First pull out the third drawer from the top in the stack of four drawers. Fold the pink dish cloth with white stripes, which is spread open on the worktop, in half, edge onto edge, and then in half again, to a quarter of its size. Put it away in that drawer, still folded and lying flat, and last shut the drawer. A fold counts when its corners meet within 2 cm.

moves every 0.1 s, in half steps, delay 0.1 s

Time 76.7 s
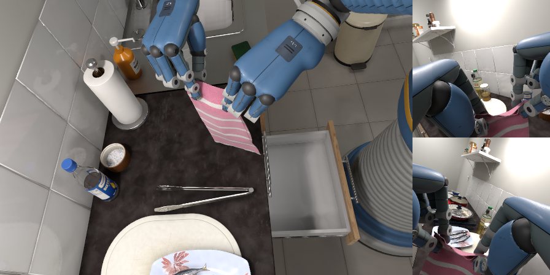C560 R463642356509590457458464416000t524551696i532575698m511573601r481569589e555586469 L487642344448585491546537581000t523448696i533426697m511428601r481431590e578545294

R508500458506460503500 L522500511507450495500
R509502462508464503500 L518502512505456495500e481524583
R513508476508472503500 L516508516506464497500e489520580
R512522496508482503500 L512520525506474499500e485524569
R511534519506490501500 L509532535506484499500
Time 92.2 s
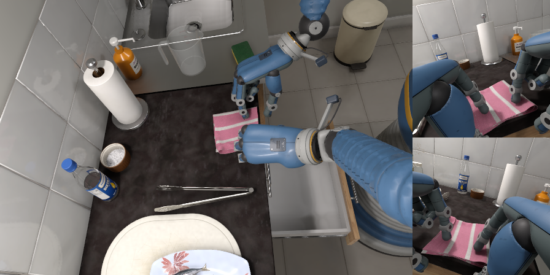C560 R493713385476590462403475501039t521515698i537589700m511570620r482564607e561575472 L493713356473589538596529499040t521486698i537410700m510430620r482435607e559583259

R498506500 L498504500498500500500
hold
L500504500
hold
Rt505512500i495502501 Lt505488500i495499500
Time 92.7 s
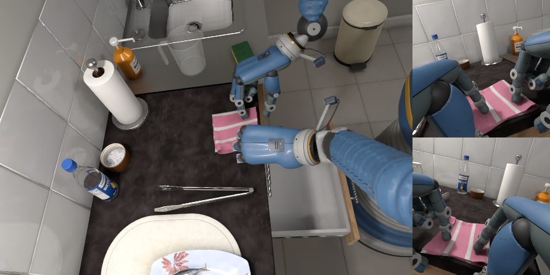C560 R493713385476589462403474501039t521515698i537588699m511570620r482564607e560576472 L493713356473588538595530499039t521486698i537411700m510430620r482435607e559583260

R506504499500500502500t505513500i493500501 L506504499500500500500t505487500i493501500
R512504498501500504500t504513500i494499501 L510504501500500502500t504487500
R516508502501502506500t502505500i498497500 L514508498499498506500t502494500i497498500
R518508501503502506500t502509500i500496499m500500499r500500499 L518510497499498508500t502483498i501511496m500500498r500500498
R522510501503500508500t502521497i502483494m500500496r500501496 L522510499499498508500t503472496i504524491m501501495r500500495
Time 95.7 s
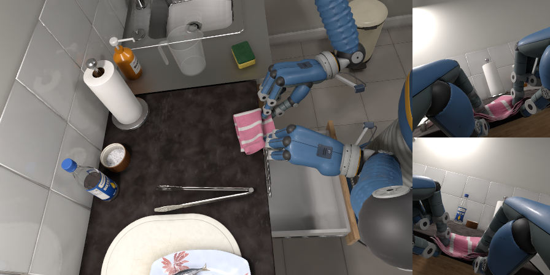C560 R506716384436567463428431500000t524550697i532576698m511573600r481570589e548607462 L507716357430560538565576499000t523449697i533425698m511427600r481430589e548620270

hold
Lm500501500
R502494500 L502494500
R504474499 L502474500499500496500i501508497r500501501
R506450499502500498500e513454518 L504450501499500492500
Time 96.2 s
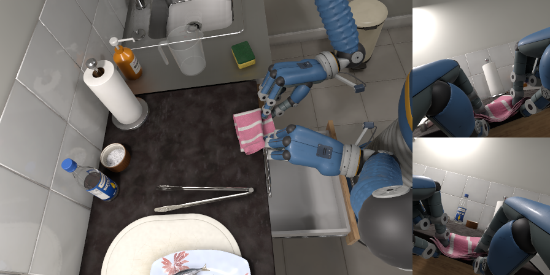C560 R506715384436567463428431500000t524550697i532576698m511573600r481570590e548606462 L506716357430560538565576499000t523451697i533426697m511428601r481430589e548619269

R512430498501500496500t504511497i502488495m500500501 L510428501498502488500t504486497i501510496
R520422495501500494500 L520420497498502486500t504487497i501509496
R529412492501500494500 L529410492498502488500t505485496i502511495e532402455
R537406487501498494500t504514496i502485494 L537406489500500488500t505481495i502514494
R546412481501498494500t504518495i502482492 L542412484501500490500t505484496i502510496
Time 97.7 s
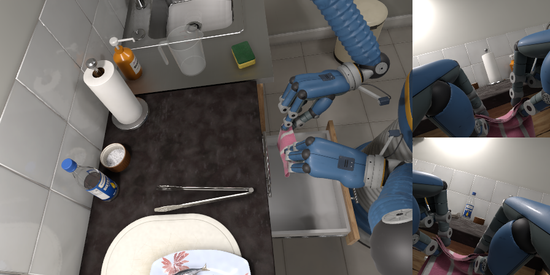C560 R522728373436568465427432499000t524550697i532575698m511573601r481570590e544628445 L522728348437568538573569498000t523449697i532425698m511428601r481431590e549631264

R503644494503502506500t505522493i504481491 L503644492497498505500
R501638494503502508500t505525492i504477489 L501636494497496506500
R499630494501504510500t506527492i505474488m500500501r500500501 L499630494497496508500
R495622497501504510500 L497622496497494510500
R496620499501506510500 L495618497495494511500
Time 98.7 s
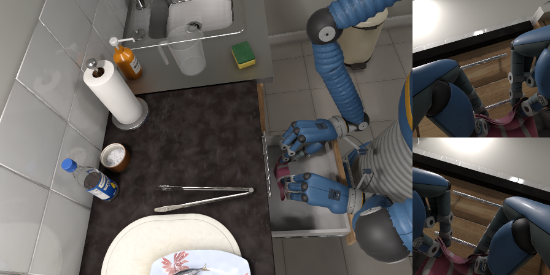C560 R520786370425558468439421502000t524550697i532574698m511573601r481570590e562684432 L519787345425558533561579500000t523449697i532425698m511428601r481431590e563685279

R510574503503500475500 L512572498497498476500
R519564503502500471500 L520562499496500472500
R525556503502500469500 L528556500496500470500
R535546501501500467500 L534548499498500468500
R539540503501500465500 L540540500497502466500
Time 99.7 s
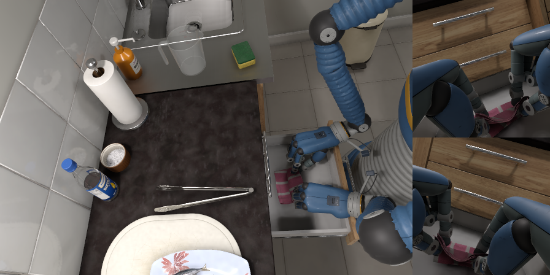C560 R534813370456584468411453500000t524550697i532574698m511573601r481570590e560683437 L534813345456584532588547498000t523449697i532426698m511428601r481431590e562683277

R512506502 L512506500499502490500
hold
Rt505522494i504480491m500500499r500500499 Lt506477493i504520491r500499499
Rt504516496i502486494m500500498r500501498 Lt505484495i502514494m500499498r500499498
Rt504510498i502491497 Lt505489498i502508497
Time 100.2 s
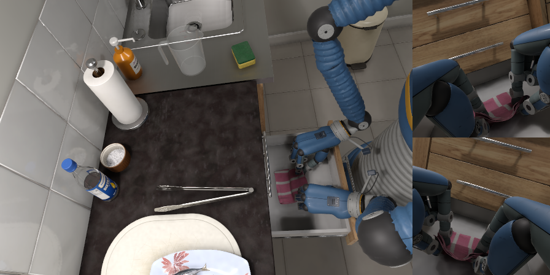C560 R536815370462586467409459500000t524550697i532575698m511573600r481570589e560682438 L536816345462587532591541497000t523449697i532426698m511428600r481431590e561681276

Rr499500500 Lm500499500
R498498502m500500501r500499501 Lm500500501r500500501
L500498502
Lm500501501
hold
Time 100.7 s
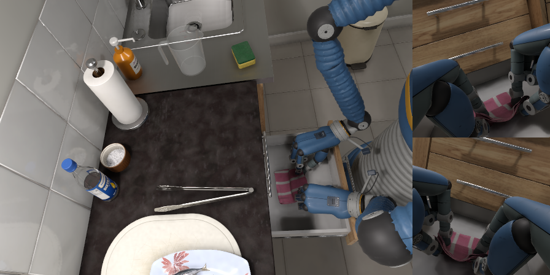C560 R536815370462586467409459500000t524549697i533574698m511573600r481569589e560682438 L536816345462587532591541497000t523450697i533425698m511427600r481430589e561681276

Rm500499501
hold
hold
Ri500495498m500500502r500499502 Lt504490497i500506497m500500502r500501502
Rt503507499i498508502m500499508r500498507 Lt504494499i498494501m500501508r500503507
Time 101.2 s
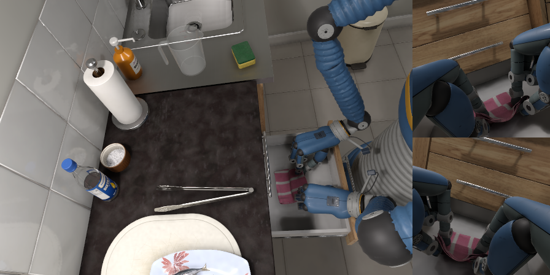C560 R536815370462586467409459500000t524549697i533574698m511572601r481569589e560682438 L536816345462587532591541497000t523450697i533425698m511428601r481430589e561681276

Rt502503500i496521503m500497512r500498508 Lt504498501i496477504m500501509r500502511
Rt502502501i496524504m500500510r500496512 Lt503501501i497479502m500502513r500503514
Rt502499501i497523502m499501510r500497511 Li498483500m500501512
Ri499508499m499500507 Li499494499m500502506
Rm500500503 Lm500500503
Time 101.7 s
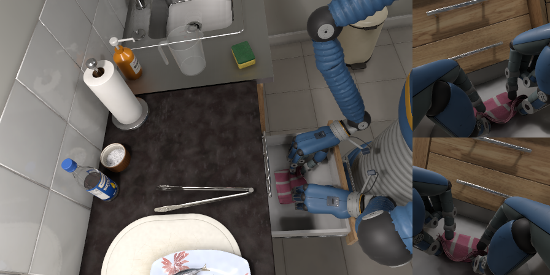C560 R536815370462586467409459500009t526551698i528601702m511571617r481564605e560682438 L536816345462587532591541497007t526449698i529402700m511430618r482435606e561681276

Ri500498499m500500501
hold
Rt499500500
hold
hold
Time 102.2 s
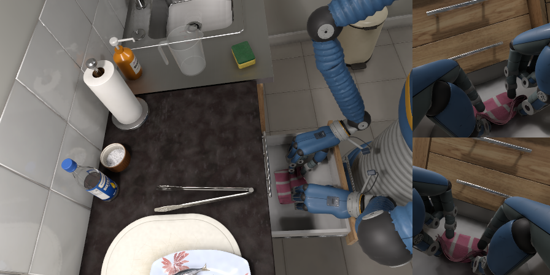C560 R536815370462586467409459500009t527550698i529599700m511570619r481564607e560682438 L536816345462587532591541497008t526449698i529401700m511430619r482435606e561681276

R514496502500500486500 L516496502500500486500
R531496502500498472500 L533494501500500472500
R538494501501498462500 L542492500501500462500e474440475
R542488500500496460500 L542486500501500462500e474436473
R532464499499498468500 L532464499499502468500
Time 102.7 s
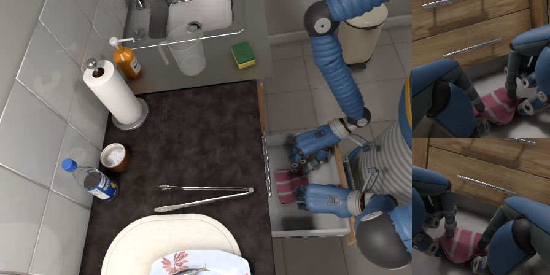C560 R542815370477592467403475499009t526550698i529599700m511570619r481564607e555673441 L542816345477592532597525497008t526449698i529401700m511430619r482435606e558673273

R522438501499498478500 L522438499501502478500
R512418500498498488500 L512416500500502488500
R506408501 L508406501
R506400501500498502500 L508398501500502502500
R508398501499498506500 L508396501501502506500
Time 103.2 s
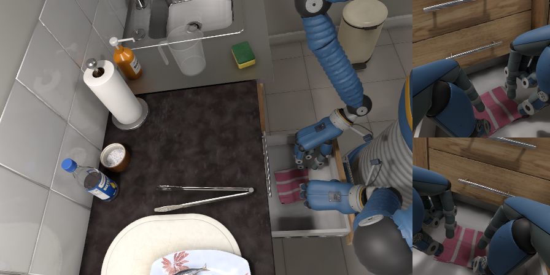C560 R546801370489594466401488498009t526550698i529599700m511570619r481564607e549656444 L547801345489594533599512497008t526449698i529401700m511430619r481435606e552655268

R510410501499498508500 L510410501501502508500e493448479
R508430501499500508500 L506430501501500508500
R506458499 L504460501
hold
L500494500
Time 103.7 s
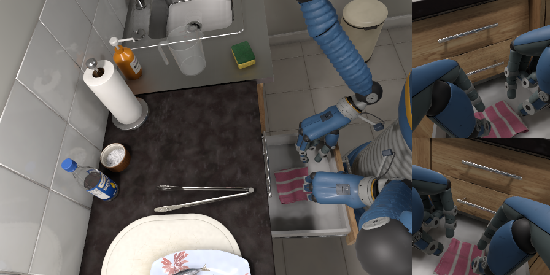C560 R548785370485593467401483498009t526550698i529599700m511570619r481564607e547648445 L548785345485593533598517497008t526449698i529401700m511430619r482435606e551648265

R500498502
hold
L502496502
hold
Lt507497500i500493501m500500502
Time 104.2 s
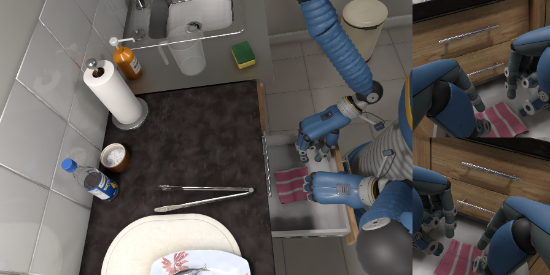C560 R548785371484593466402483498009t526550698i529599700m511570619r481564607e547648445 L548785345485593533598517497008t526449698i529401700m511430619r482435606e551648265

Lt543480496i498462502m499499522r500502511
Lt572452476i501419489m495452572r498487553
Lt569428451i515393462m493370567r492420583
Lt530418435i517418457m494342516r489351545
Lt493433443i514460470m502389473r491356488
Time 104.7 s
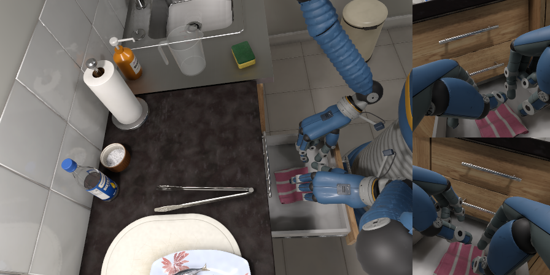C560 R548785371484593466402483498009t526550698i529599700m511570619r481564607e547648445 L548785345485593534598518497045t610388662i537297678m504337702r477386688e551648265

L502498500500502500500t487464467i506486486m504457474r496420463
Lt493490491i501501501m503492494
Lt499512510i490535529m500535521r500508507
Lt490534522i485587547m499610525r503578534
L502496502t472554520i488626534m502651470r509644503
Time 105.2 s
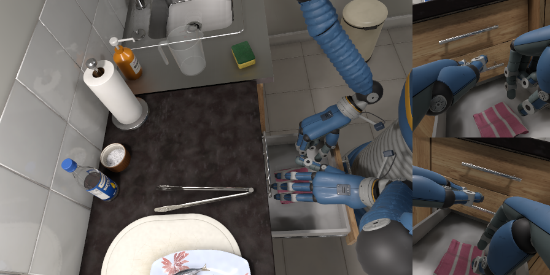C560 R548785371484593466402483498009t526550698i529599700m511570619r481564607e547648445 L548785345485593534598517496026t598346627i539297679m507290689r470281667e551648265

Lt453566503i496602510m504614427r511637438
Lt455554490i502554496m504547433r508573424
Li501515497r503517455
Lm501501491
Lt496503497i499501500m500500496r500500491
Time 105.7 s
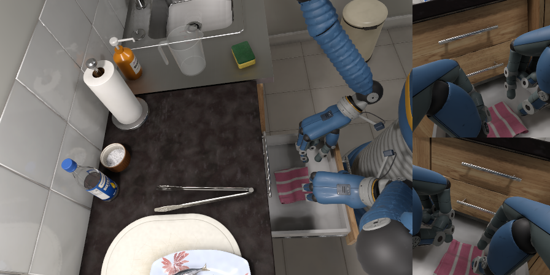C560 R548785371484593466402483498009t526550698i529599700m511570619r481564607e547648445 L548785345485593534598517496000t542426632i531414701m511430623r482436614e551648265

L492510503499498504500t498503498i500504499
L477532507497498510500t498503498i501505499
L459558512495496519500t498502498i501505499
L449574513495496523500t498500499i501505498
L443580514493494525500
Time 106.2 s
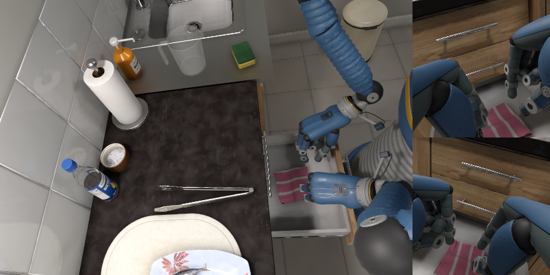C560 R548785371484593466402483498009t526550698i529599700m511570619r481564607e547648445 L543792346478592532597524497000t538430629i531420699m511430620r482436607e552658270

L443580514494494527500
L448578515493494525500i500499500
L457572512495496521500
L469562510496496515500
L478554505497498510500
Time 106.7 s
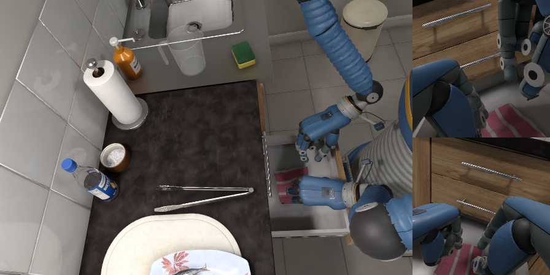C560 R548785371484593466402483498009t526550698i529599700m511570619r481564607e547648445 L530810349461588528591541498000t537430629i532423698m511430620r482436607e558677281

L488546504
L492540503e522538511
L496530503
hold
hold
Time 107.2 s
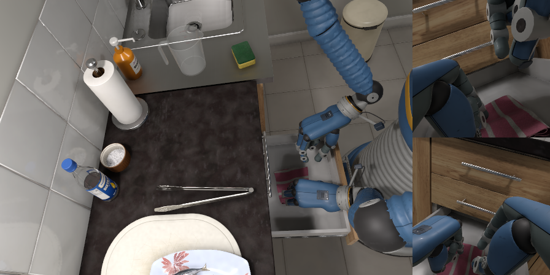C560 R548785371484593466402483498009t526550698i529599700m511570619r481564607e547648445 L527820349458587527590544499000t537430629i532423698m511430620r482436607e562685284

hold
L502498500
hold
hold
hold
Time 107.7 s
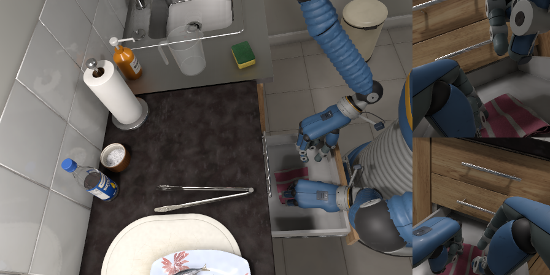C560 R548785371484593466402483498009t526550698i529599700m511570619r481564607e547648445 L527820349458587527590544499000t537430629i532423698m511430620r482436607e562685284

hold
L502498502
hold
L498498500
L486498500
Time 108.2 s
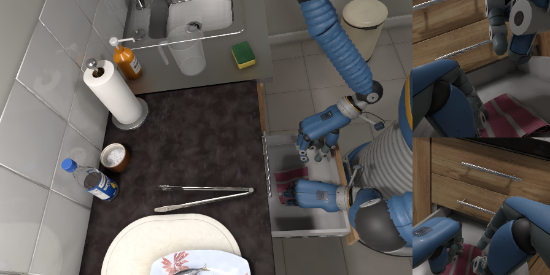C560 R548785371484593466402483498009t526550698i529599700m511570619r481564607e547648445 L527820349458587527590544499000t537430629i532423698m511430620r482436607e562685284

L472498500
L462498501
L460496500
L460496502t500499500
L460496500
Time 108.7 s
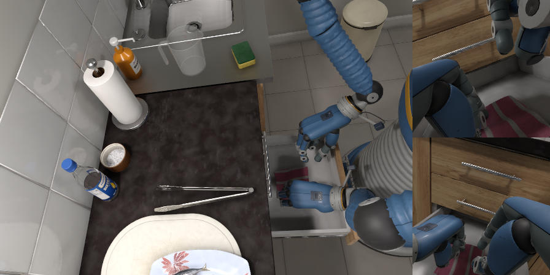C560 R548785371484593466402483498009t526550698i529599700m511570619r481564607e547648445 L520821350458587527590544499000t537430629i532423698m511430620r482436607e561683284

L460496500
L460496500
L462496499
L466496501
L478496499
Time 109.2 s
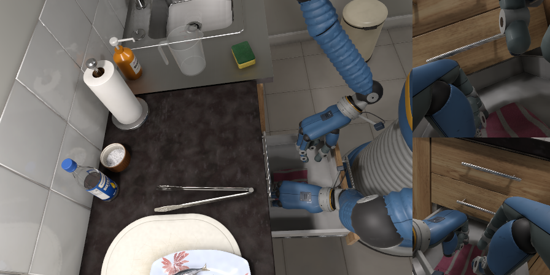C560 R548785371484593466402483498009t526550698i529599700m511570619r481564607e547648445 L511821350458587527590544499000t537431629i532423698m511430620r482436607e560682285

L490496501
hold
hold
hold
L516476502500498502500
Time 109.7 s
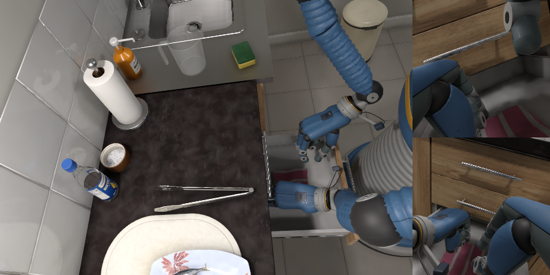C560 R548785371484593466402483498009t526550698i529599700m511570619r481564607e547648445 L508821350458587527590544499000t537431629i532423698m511430620r482436607e560681286

L533460505499498504500
L557464506
L570486508
L561512505
L541526504
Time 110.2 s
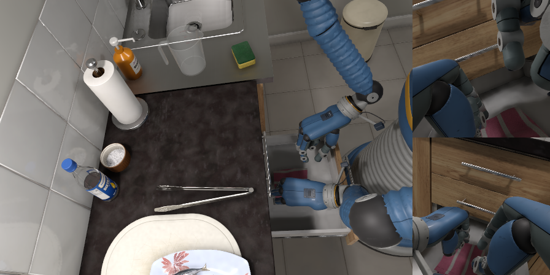C560 R548785371484593466402483498009t526550698i529599700m511570619r481564607e547648445 L518816351457586525589545499000t537431629i532424698m511430620r482436607e560681285

L518530501
L510530501502502500500
L506518501
L504508499
Li499498501
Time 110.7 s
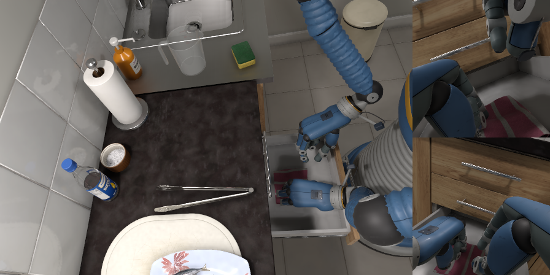C560 R548785371484593466402483498009t526550698i529599700m511570619r481564607e547648445 L522822351456586527589546499000t537431629i532423698m511430620r482436607e563686287

hold
Li499499500
L502498500i500501500
L504484497497500494500
L509468495496500486500
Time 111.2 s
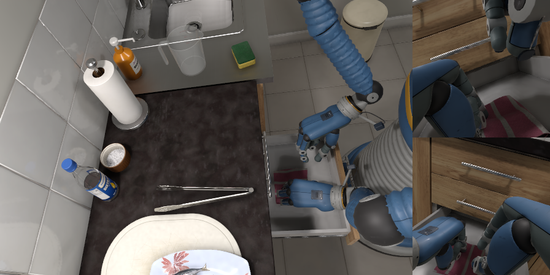C560 R548785371484593466402483498009t526550698i529599700m511570619r481564607e547648445 L522822351456586527589545499000t537430629i531422699m511430620r482436607e562685286

L519458489494498475500
L526462484495498466500i500501500
L533476479494498460500
L537488479494500460500i500501500e473430469
L534502483496500470500
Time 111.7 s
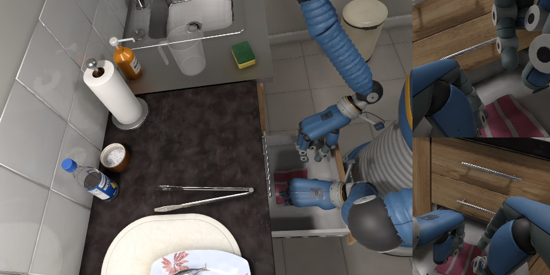C560 R548785371484593466402483498009t526550698i529599700m511570619r481564607e547648445 L528816347476594523597525499000t537430629i532423698m511430620r482436607e554669281

L525512488497500482500
L518520496
L514522498i500501500
L518514499
L522506499i500501500
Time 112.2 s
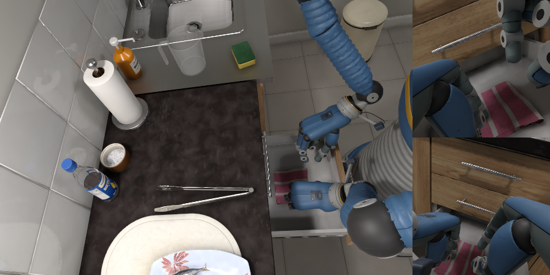C560 R548785371484593466402483498009t526550698i529599700m511570619r481564607e547648445 L533820345486597521599514499000t537430629i532423699m511430620r482436607e555669279

L526498500
L526494500i500499500
L528494500i500500501
L526496500
L528498500500500498500
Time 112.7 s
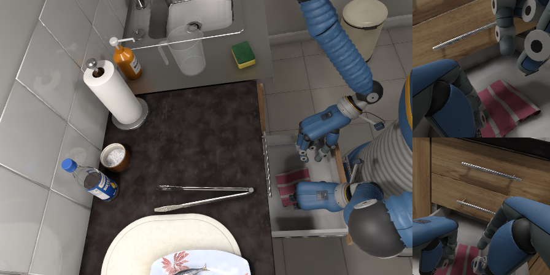C560 R548785371484593466402483498009t526550698i529599700m511570619r481564607e547648445 L539820345486597521599515499000t537430629i532422699m511430620r482436607e555670279

L526496500
L520480497
L513464494
L510448488
L511440480
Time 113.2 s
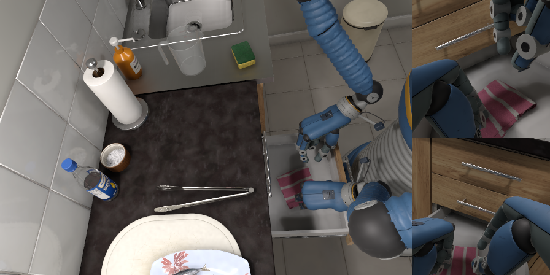C560 R548785371484593466402483498009t526550698i529599700m511570619r481564607e547648445 L543816344486597521599514499000t537430629i532423698m511430620r482436607e554667278

L517428465
L522416453e488432445
L526406444e493428436
L528408442e497426436
L524422452e499434448
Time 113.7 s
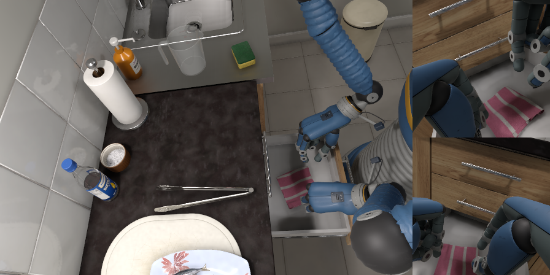C560 R548785371484593466402483498009t526550698i529599700m511570619r481564607e547648445 L548799335486597521599514499000t537430629i532423698m511430620r482436607e552653267

L519440463e500448460
L511464480e501468476
hold
hold
hold
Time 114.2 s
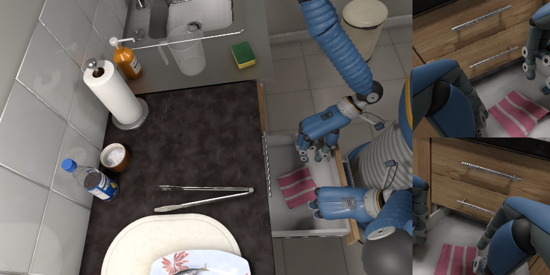C560 R548785370484593466402483498009t526550698i529599700m511570619r481564607e547648445 L551789329487597521599514499000t537430629i532423698m511430620r482436607e552646261

R505484523t500496500i499504500 L537496489502506512500
R510470545t500488500i498512500 L578494477504514526500
R513458563t500480500i498520500 L620494465507520537500
R515456566t500476500i498524500 L638494462512524545500
R513458567 L643502458513524547500
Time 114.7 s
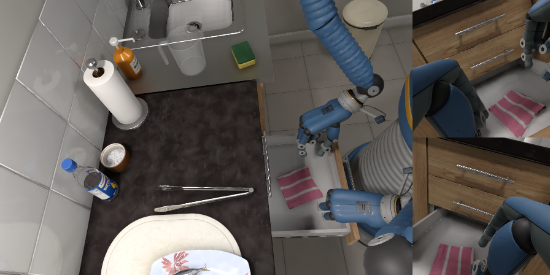C560 R549780378484593466402482498033t526535698i527615700m511571620r481564607e546642452 L563788325474593525595529491000t537430629i532423698m511430620r482436607e558662258

R513458567 L638514458513524547500e583654488
R511458567 L610542466512520539500e595638470
R513458567 L579570473510516529500e604614449
R513462561 L546592479507510519500e606588435
R511468551 L522596483504508512500e601566431
